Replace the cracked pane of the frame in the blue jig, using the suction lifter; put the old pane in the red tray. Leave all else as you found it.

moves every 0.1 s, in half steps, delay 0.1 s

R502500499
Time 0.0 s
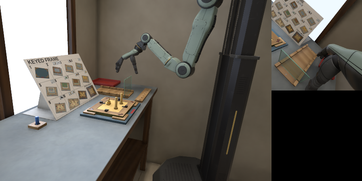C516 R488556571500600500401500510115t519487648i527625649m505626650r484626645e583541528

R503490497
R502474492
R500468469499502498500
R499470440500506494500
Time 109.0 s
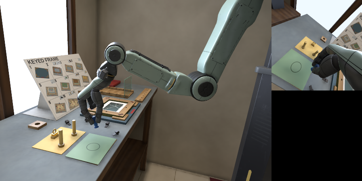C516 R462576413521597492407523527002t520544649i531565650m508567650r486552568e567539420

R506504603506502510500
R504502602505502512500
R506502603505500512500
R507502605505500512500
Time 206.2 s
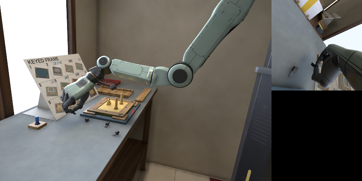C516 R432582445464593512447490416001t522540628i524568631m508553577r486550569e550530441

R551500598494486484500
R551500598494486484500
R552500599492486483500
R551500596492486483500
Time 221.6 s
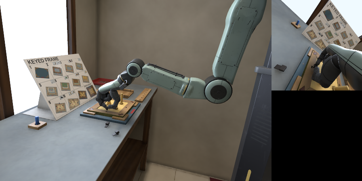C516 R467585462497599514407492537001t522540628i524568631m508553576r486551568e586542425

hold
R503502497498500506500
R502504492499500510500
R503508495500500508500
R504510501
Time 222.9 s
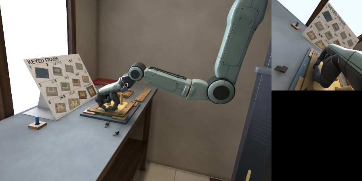C516 R466587461491599514408487537001t522540628i524568631m508553576r486551568e588543425

hold
R504504501
R504496501
R505492503
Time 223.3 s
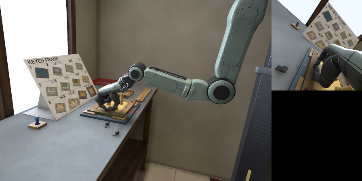C516 R466587461492599514408487537001t522540628i525568630m508553576r486551568e588543424

R507488506
R507492506
R506496508
hold
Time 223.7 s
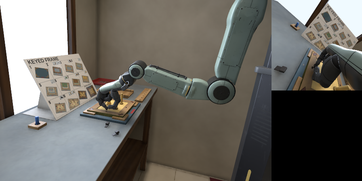C516 R467585461492599514408487537001t522540628i524568631m508553576r486551568e588543424

hold
hold
hold
hold
R501506496500502494500
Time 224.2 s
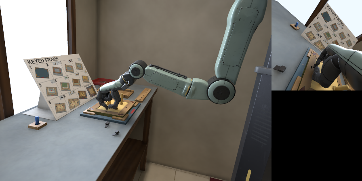C516 R467584462492599514408487537001t522540628i524568631m508553576r486551568e588543425

R498508491499504489500
R500508494
R502508499501500498500
R503508503
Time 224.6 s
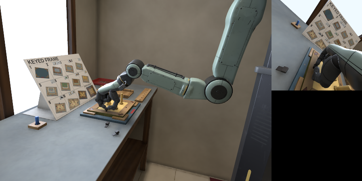C516 R467586460497599514408492539001t522540628i524568631m508553576r486551568e586542425

R503506505
R500506506
R500508506
R501508502
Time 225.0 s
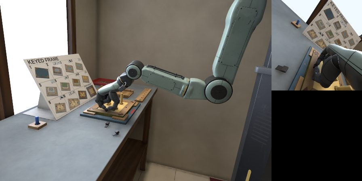C516 R467587461497599514408492538001t522540628i524568631m508553576r486551568e586542425

R504506501
R504506501
hold
hold
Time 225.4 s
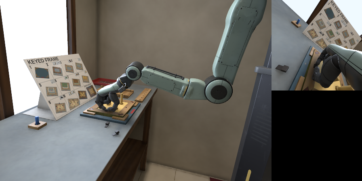C516 R467588461497599514408492538001t522540628i524568631m508553576r486551568e586542425

hold
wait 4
Rt501502499i501496498
Rt501500500i500499500
Rt500499500i500501500
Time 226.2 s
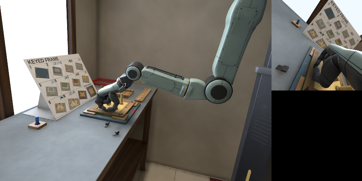C516 R467588461497599514408492538002t522540628i525568631m508553576r486551568e586542425

hold
Rt500499500i500501500
Rt500499500i500501500
Rt500495500i499506499m500500501r500500501
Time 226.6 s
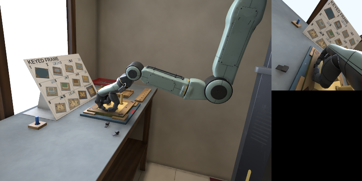C516 R467588461497599514408492538004t522538628i524570631m508553576r486551568e586542425

Rt500491500i498511499m500499506r500498505
Rt500494501i499508500m500498509r500499506
Rt500499500m500499509r500499507
R504498501t500502500m500500506r500499506
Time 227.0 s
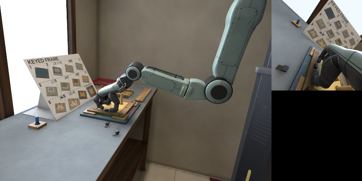C516 R467588461497599514408492538015t522532629i523579631m508552585r486549575e586542425

R504488501m500501504r500499505
R513486499500498500500
R533494494499496498500
R537506493499496498500
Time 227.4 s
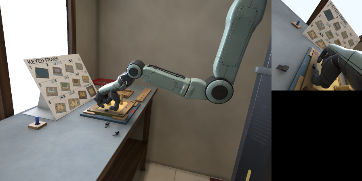C516 R468586460497599514408492537014t522533628i523580631m508552589r486548579e587543425

R521514497
R506520500
R504530501i500499500
R504534499
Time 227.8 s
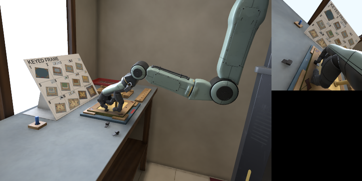C516 R471587460496599514407491536013t522533628i524578628m508552589r486548579e591543424

R506530500i499501503
R509512498i499502505
R509486498
R506478500i499502504
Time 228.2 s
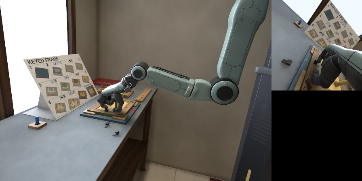C516 R472586459497599514407492536014t522533628i523580631m508553589r486548579e591543424

R504484501i500500501
Ri500499499
hold
hold
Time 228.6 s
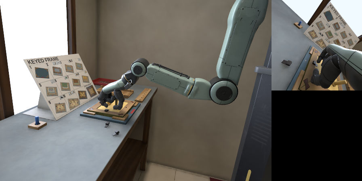C516 R472584459497599514407493536014t522533628i523579631m508553589r486548579e590543424

R499494487502500499500
R500488469507500498500
R502490445515500498500
R502500424520498495500
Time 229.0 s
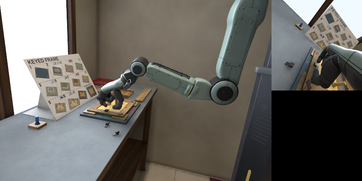C516 R472582452499598520407492536014t522533628i523579631m508553589r486548579e591543423

R499510417520498495500
R501520428518500496500
R501526457
R501524482502500499500
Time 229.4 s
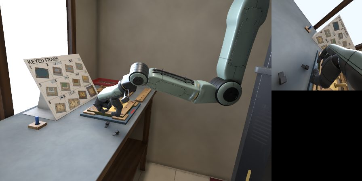C516 R471585438501595532407489534014t522533628i523579631m508553589r486548579e592543422

R503518497
R504510501
R503506503
R501504502
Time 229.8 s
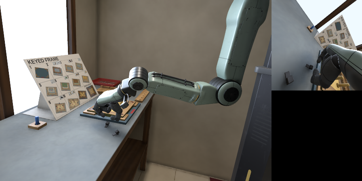C516 R472587437501595532407490534014t522533628i523579631m508553589r486548579e591543422

hold
hold
R502516501500498500500
R502530499
R502530499500498500500
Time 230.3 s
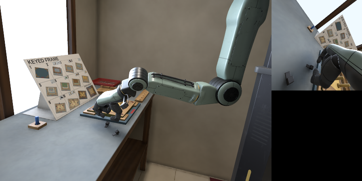C516 R471589437501595532406490534014t522533628i523579631m508553589r486548579e592543422

R501522498
R502514501
R502508501
hold
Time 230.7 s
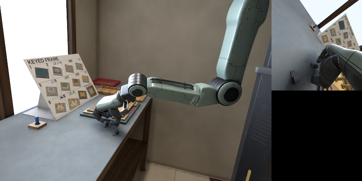C516 R471593436501595532406490533014t522533628i523579631m508553589r486548579e592543422

hold
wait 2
Rt500501500i500498499
Rt501505500i501494499
Ri501495500
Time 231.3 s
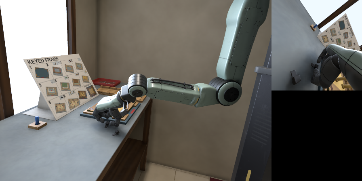C516 R471593436501595532406490533011t522535628i523577630m508553589r486548579e591543422

Ri500495500
Rt500502500i501495500
Ri501495500
Rt500502500i501495500
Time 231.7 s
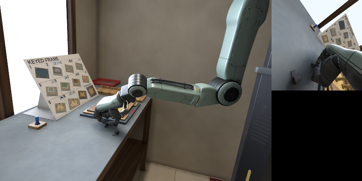C516 R471593436501595532406490533004t523539629i525570631m508553589r486548579e592543422

Rt500499500i499500500
Rt500500499i500499499
Rt500503498i500497498m500500497r500500497
Rt500505498i501495498m500500496r500500496
